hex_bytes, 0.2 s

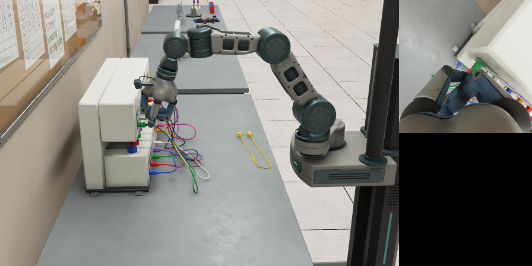R -155 571 1513, -31 95 -1, 4 2 100, 0, tips 0 4 148, -23 0 93, 0 19 156, 16 0 122. Base. Camera 789, 0 37 93, 100 1 0

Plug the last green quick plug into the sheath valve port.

800800800800800800FA480080080080080080080093287F800800800800800800
